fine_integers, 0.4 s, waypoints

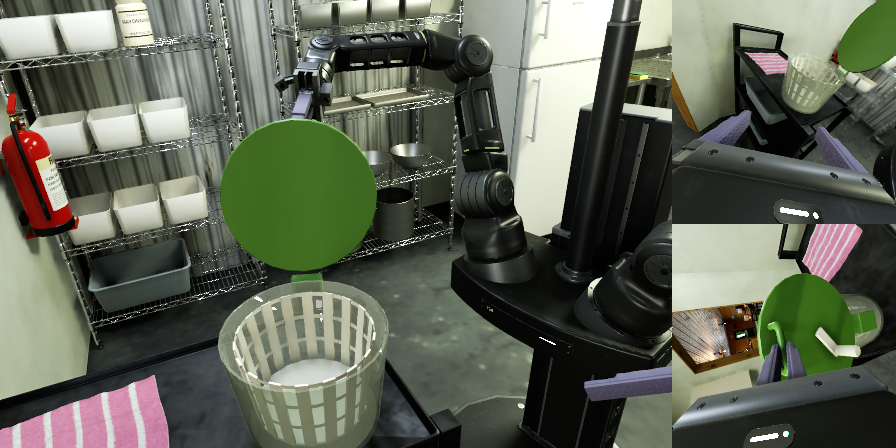R 482 -311 456, 71 60 -38, -23 -32 -92, 12. L 496 292 227, 44 -76 -48, -84 -54 9, 110. Camera 931 421 692, -52 -73 -45, -79 61 -7
48158,-31077,45611,-18676,7641,-6255,1177,49574,29169,22665,20526,-10559,11537,11000

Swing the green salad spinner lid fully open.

48401,-31362,45559,-18870,7744,-6523,2683,49642,29119,22655,20529,-10564,11538,11000
